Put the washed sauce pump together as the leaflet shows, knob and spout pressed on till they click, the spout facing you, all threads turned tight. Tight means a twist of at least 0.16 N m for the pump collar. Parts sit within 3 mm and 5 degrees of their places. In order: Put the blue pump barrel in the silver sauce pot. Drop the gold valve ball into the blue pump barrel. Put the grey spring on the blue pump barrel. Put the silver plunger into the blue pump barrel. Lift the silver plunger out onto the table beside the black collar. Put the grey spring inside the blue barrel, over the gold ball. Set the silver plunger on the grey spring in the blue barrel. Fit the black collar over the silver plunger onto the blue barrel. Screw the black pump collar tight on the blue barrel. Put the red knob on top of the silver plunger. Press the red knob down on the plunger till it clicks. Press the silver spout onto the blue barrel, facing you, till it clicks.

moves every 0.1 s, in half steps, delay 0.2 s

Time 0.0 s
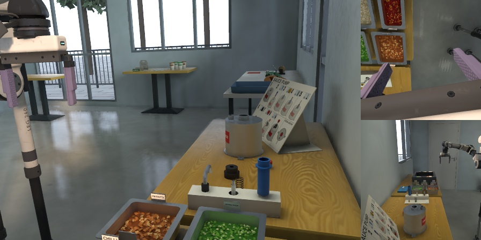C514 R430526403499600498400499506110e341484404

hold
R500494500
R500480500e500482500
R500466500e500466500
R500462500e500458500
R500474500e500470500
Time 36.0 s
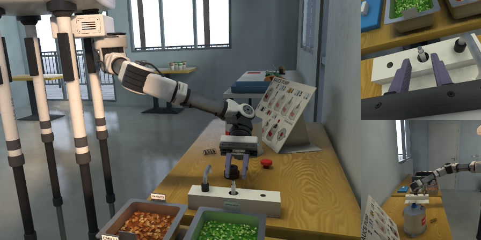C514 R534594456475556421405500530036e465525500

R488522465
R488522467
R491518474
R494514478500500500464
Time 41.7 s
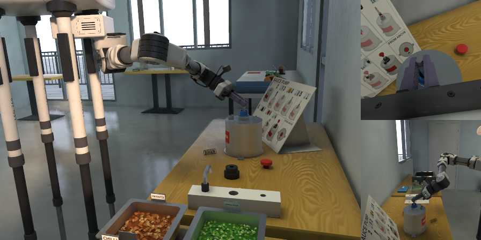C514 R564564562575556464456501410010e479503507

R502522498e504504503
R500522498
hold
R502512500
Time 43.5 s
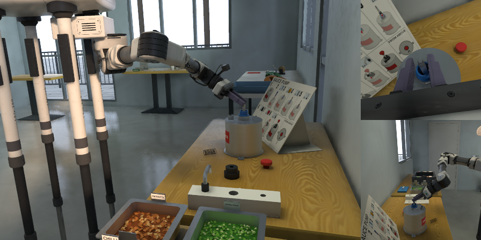C514 R562562562574557465457501410023e478501507

R432500440510490531500
R429530423512488533500
R438550421514488533540
R449560419514488533540
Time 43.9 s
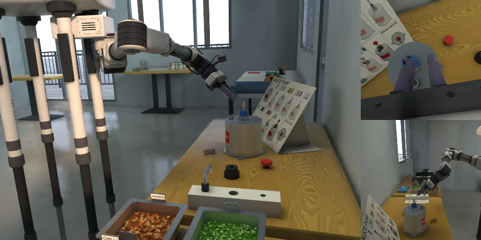C514 R550557554565571473462500407023e463493501

R457564416512488535540
R464566414510488534540
R472568413510488534530
R480570413508488534500
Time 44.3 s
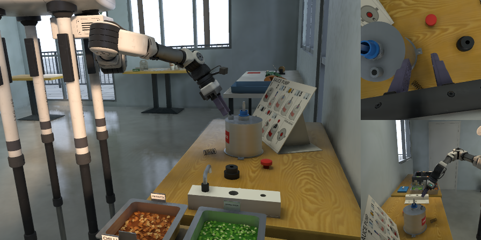C514 R540569538548587486470500404043e443493495

R489570412507488536500
R495568411507488536500
R502566415506488534500
R509560424504488531500
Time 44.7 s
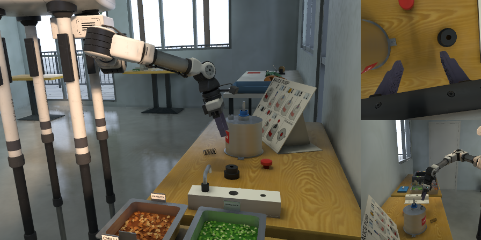C514 R536583520526596495478500402066e440496494

R513552435503490527500
R512540449502492521500
R509528465501496515500
R505514483500498508500
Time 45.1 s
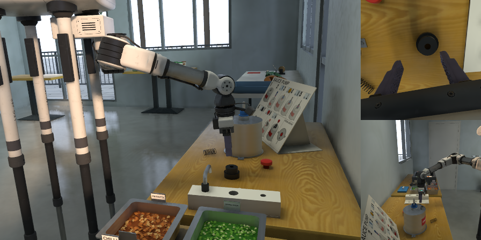C514 R537595505505600500486501401066e449504494

R501506494
hold
hold
hold
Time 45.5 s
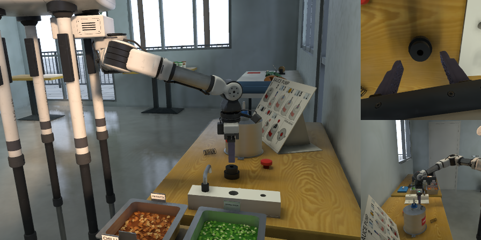C514 R538598502500600501487501401066e454507495

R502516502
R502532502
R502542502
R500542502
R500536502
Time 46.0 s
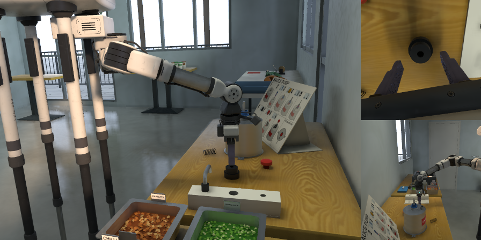C514 R538601502500600500487500401066e454509495

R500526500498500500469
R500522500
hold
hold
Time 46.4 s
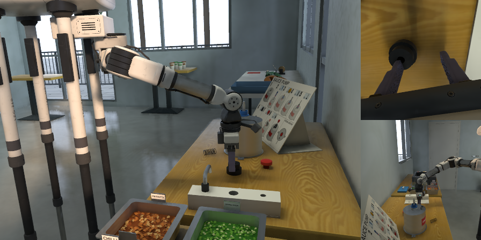C514 R538606502501600501487501401066e455512496

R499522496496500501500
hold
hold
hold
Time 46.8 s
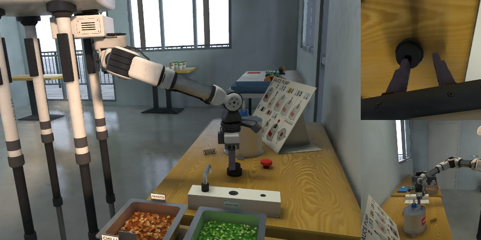C514 R539606503501600502487502401035e456512496

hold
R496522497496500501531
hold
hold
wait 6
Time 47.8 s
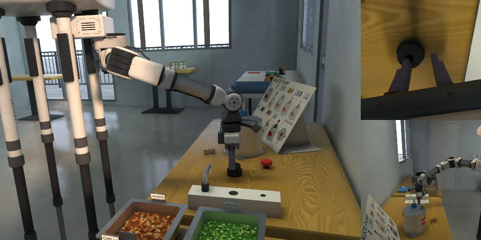C514 R539606503501600502487502401035e456512496

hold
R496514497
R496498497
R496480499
